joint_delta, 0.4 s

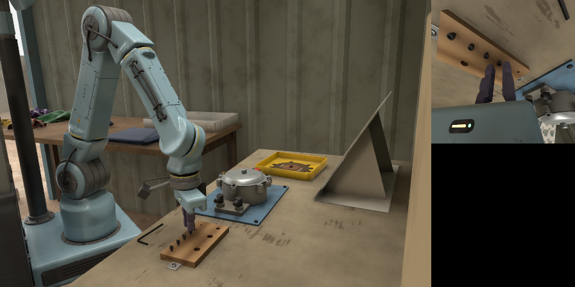R joints 55 16 -12 129 -5 40 -72, 214 -332 42, 0 0 -100, 16 99 0, 15. Torso joints 389. Base. Camera -103 -985 405, 51 83 -24, 85 -53 -4

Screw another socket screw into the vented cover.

R502508502501506490501500 B500500500
